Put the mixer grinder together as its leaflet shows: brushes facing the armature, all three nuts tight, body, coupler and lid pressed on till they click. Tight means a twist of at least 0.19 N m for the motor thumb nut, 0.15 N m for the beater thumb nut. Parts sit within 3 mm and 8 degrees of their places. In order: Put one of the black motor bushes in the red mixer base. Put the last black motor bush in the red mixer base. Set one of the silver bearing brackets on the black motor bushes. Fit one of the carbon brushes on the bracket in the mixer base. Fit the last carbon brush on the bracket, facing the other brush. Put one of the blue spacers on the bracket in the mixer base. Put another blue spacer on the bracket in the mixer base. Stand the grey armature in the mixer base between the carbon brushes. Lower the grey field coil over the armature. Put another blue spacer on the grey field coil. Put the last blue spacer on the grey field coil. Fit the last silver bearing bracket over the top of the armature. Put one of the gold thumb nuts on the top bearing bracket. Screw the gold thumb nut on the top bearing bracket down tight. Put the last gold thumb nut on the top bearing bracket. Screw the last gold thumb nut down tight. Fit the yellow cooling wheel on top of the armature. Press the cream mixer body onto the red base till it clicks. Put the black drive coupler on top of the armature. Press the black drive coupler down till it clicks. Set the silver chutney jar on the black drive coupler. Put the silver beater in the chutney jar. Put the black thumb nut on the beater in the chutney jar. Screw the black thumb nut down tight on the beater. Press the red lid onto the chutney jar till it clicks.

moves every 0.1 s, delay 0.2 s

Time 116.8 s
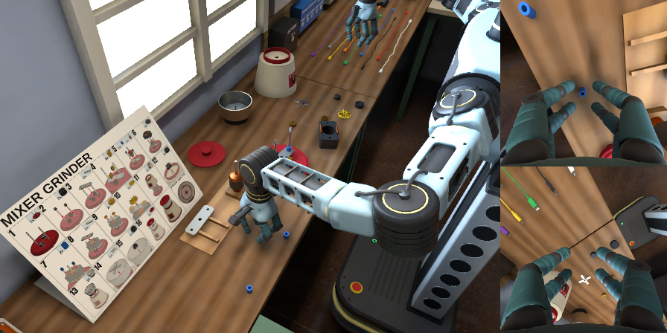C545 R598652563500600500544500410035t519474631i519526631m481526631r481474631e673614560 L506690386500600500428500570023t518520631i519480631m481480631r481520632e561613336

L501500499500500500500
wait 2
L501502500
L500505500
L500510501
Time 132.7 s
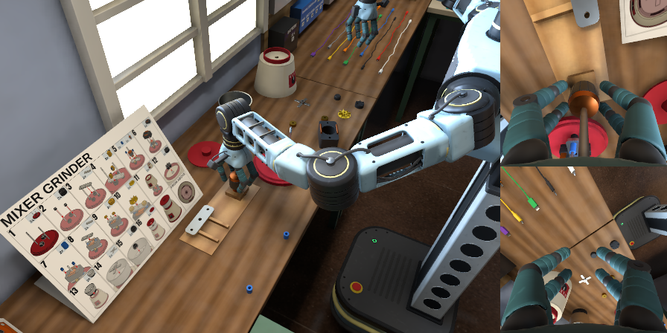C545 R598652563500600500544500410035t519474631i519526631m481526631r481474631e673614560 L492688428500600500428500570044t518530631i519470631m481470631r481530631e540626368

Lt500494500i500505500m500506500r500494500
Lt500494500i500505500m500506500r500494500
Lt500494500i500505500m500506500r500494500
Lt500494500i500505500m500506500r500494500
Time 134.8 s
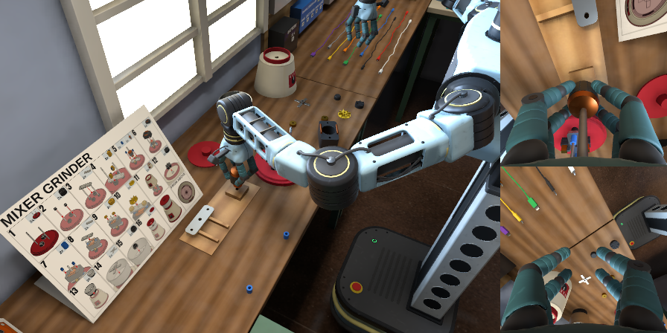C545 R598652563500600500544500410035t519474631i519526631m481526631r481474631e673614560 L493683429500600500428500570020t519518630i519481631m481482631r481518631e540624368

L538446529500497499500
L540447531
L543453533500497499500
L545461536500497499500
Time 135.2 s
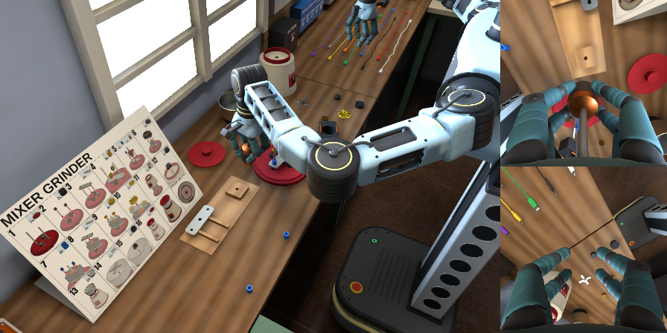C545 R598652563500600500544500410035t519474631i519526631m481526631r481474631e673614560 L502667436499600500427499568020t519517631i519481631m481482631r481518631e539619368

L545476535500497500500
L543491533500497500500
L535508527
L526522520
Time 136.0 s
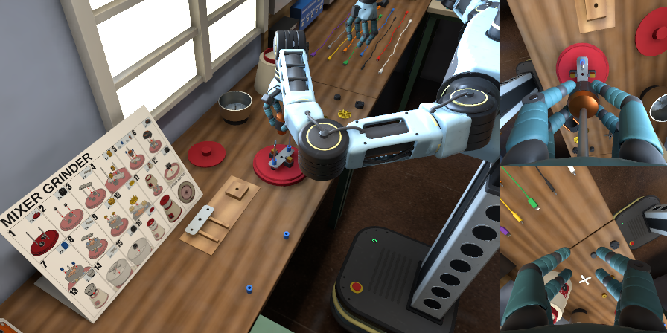C545 R598652563500600500544500410035t519474631i519526631m481526631r481474631e673614560 L524659454499600500423499564020t519517631i519481631m481482631r481518631e536619380

L501528499500500500500
L501519499
L501511499
hold
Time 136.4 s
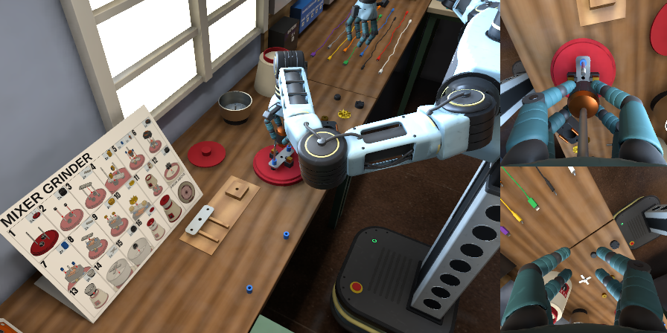C545 R598652563500600500544500410035t519474631i519526631m481526631r481474631e673614560 L525672455500600500423500564020t519517631i519481631m481482631r481518631e537623379

hold
hold
hold
hold
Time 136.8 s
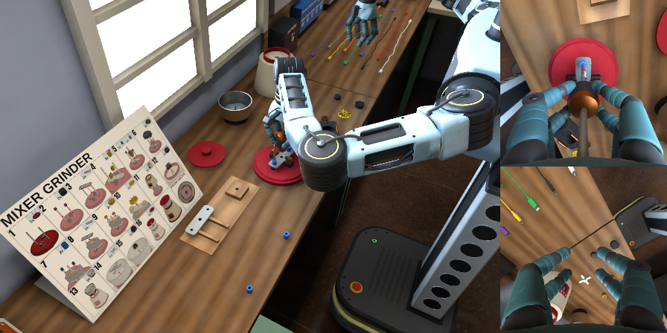C545 R598652563500600500544500410035t519474631i519526631m481526631r481474631e673614560 L525675455500600500423500564020t519517631i519481631m481482631r481518631e537625379

L501500499
L501501499
L501503499
L501505499i501518493m501519492r501481493
L501506499i501518493m501519492r501481493
L501506499i501518493m501520492r501481493
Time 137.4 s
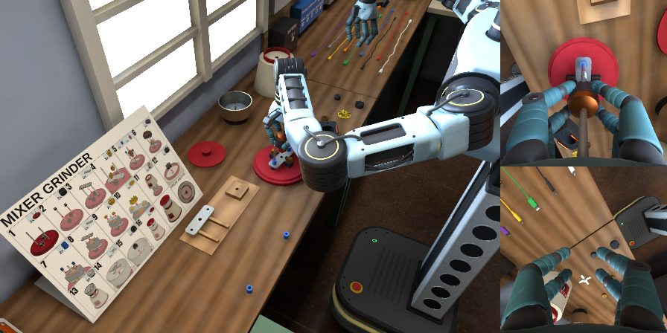C545 R598652563500600500544500410035t519474631i519526631m481526631r481474631e673614560 L525676455500600500423500564020t519517631i519481631m481482631r481518631e537625379

L501506499i501518493m501520492r501481492
L501506499i501518493m501520492r501481492
L501506499i501518493m501520492r501481492
L501505499i501518493m501520492r501481492
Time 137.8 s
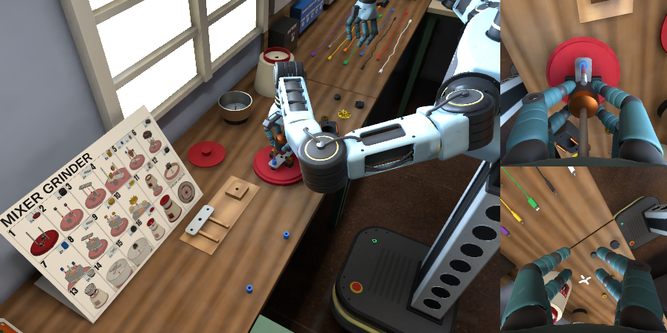C545 R598652563500600500544500410035t519474631i519526631m481526631r481474631e673614560 L525678455500600500423500564020t519517631i519481631m481482631r481518631e538626379

L501505499i501518493m501520492r501481492
L500506499i502518493m501520492r502481492
L500506499i502518493m502520492r502481492
L500505499i502518493m502520492r502481492
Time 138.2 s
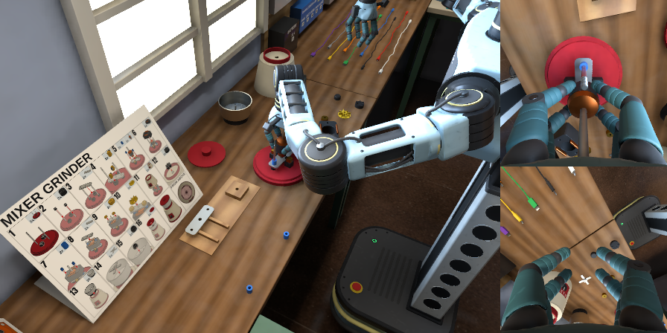C545 R598652563500600500544500410035t519474631i519526631m481526631r481474631e673614560 L525680455500600500423500564020t519517631i519481631m481482631r481518631e538626379

L501504499t499489496i502519493m502520492r502481492
Li502519493m502520492r502481492
Li502518493m502520492r502481492
L501499499i502518493m502520492r502481492
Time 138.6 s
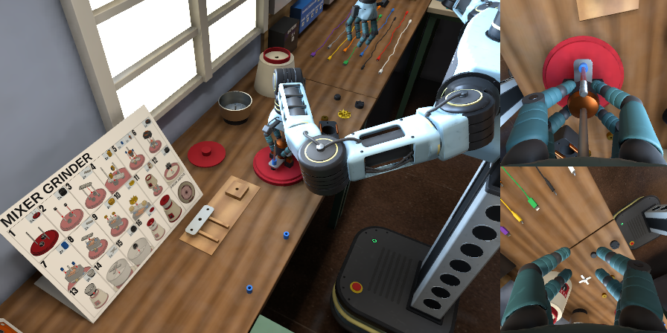C545 R598652563500600500544500410035t519474631i519526631m481526631r481474631e673614560 L525683455500600500423500564020t519517631i519481631m481482631r481518631e538627379

Li502518493m502520492r502481492
Li502518493m502520492r502481492
Li502518493m502520492r502481492
Li502518493m502520492r502481492
Li502518493m502520492r502481492
Li502518492m502520491r502481491
Li502518492m502520491r502481491
Li502518492m502520491r502481492
Li502518493m502519492r502481492
L501499499i502518493m502519492r502481492
Li502518493m502519492r502481492
Li502518493m502519492r502481492
L500500499t499492497i502514495m502515494r502486494
Lt500497499i501505498m501505498r501495498
Lt500501500i500499500m500499500r500501500
Lt500503500i500497500m500497500r500503500
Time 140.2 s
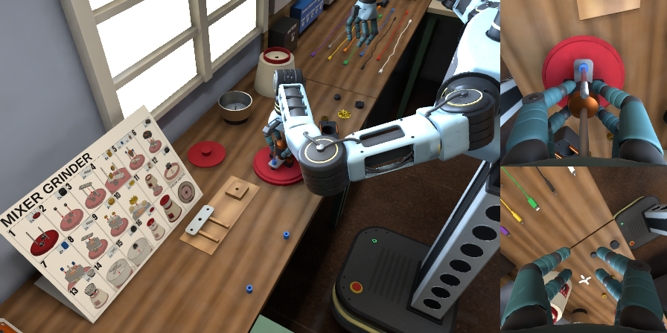C545 R598652563500600500544500410035t519474631i519526631m481526631r481474631e673614560 L525683455500600500423500564020t519518631i519482631m481482631r481518631e538627379

Lt500505500i500495500m500495500r500505500
Lt499509500i500491500m500491500r500509500
Lt499508500i500491500m500491500r500508500
Lt500505500i500496500m500495500r500505500
Lt500501500m500499500
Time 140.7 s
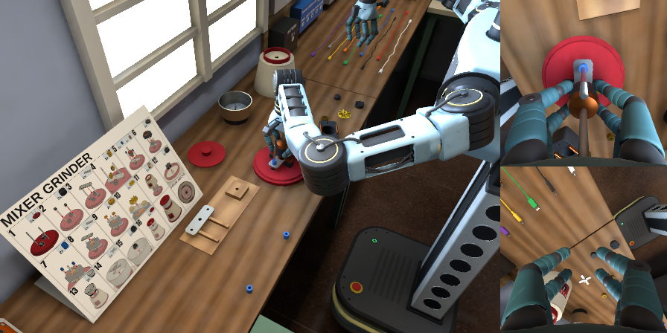C545 R598652563500600500544500410035t519474631i519526631m481526631r481474631e673614560 L525683455500600500423500564031t519523631i519476631m481477631r481523631e538628379

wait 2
L501497499
L501492499
L501483499
L503474500500499500500
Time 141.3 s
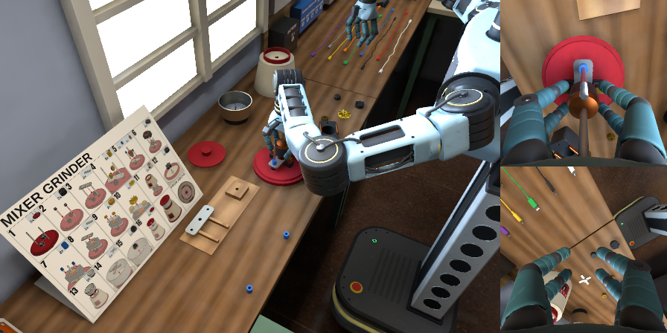C545 R598652563500600500544500410035t519474631i519526631m481526631r481474631e673614560 L525683455500600500423500564040t519528631i519472631m481472631r481528631e538628379

L508466504500497500500
L515462510500494500500t500506500i500494500m500494500r500506500
L526462519500489499500t500516500i500484500m500484500r500516500
L535467526499485499500m500484500
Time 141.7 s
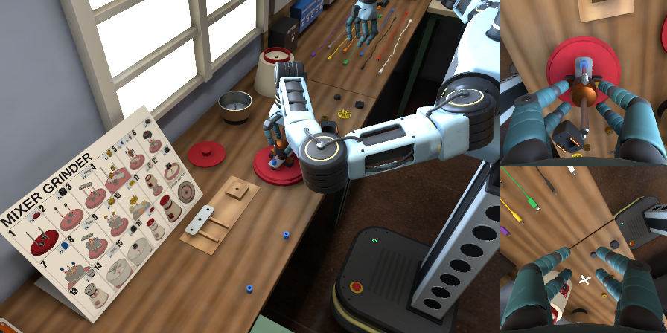C545 R598652563500600500544500410035t519474631i519526631m481526631r481474631e673614560 L526676455499600500422499563040t519528631i519472631m481472631r481528631e538625379

L543479532499482499500
L548491536500480500500t500504500i500495500
L550506537500479500500
L550519537501478500500
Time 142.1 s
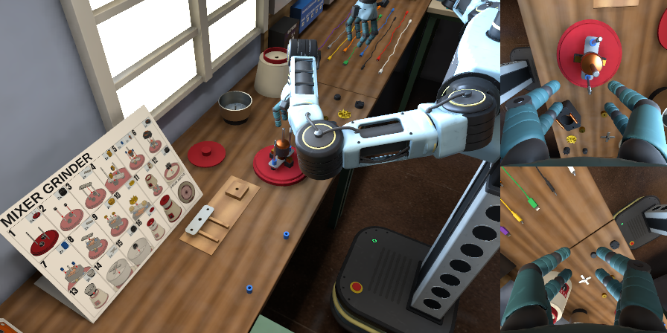C545 R598652563500600500544500410035t519474631i519526631m481526631r481474631e673614560 L535666462500600500414500551068t519543631i519458631m481458631r481542631e536623387

L549529536501479500500
L548534535501479499500
L544534531501481499500
L538531527501484500500
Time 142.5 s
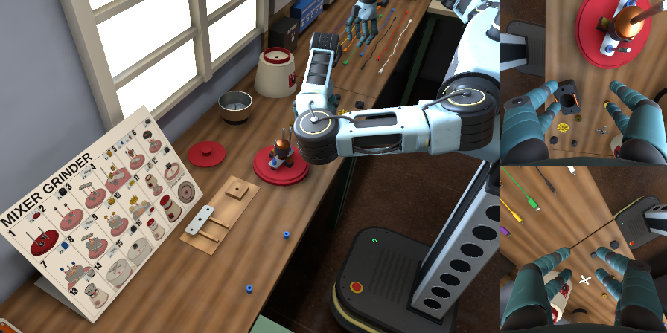C545 R598652563500600500544500410035t519474631i519526631m481526631r481474631e673614560 L551670475499600500405500530071t519544631i519456631m481456631r481544631e538627400

L528524519501488500500
L519517513501492500500
L511509506
L505504503
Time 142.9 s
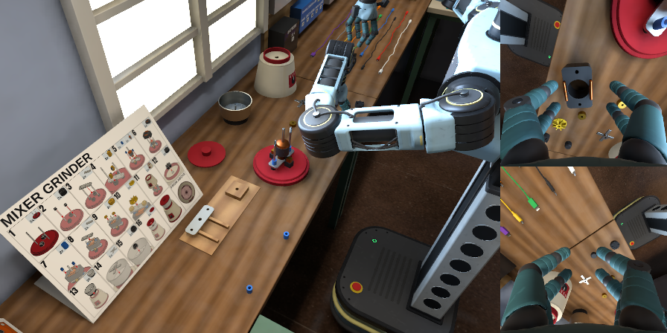C545 R598652563500600500544500410035t519474631i519526631m481526631r481474631e673614560 L563680484500600499401500511071t519544631i519456631m481456631r481544631e542632411

L502501500
hold
hold
L500501498
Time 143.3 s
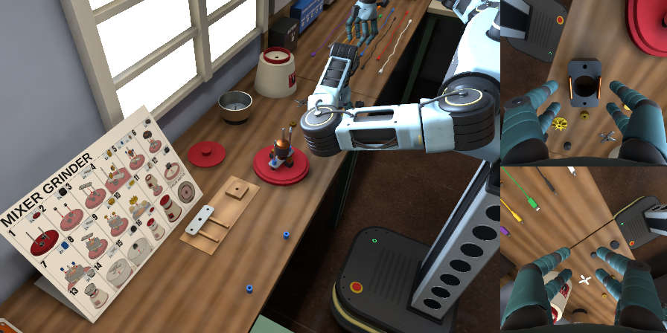C545 R598652563500600500544500410035t519474631i519526631m481526631r481474631e673614560 L566682486500600500400500508071t519544631i519456631m481456631r481544631e544634413

L500504499
L500510499
L500515499
L500520499
L499523498
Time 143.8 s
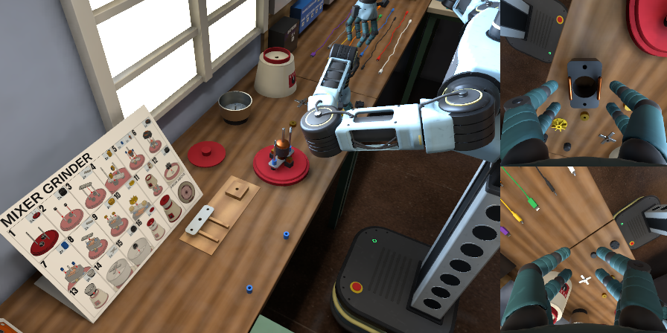C545 R598652563500600500544500410035t519474631i519526631m481526631r481474631e673614560 L566684486500600500400500508071t519544631i519456631m481456631r481544631e544634413

L499522498
L500519498
L500513499
L500507499
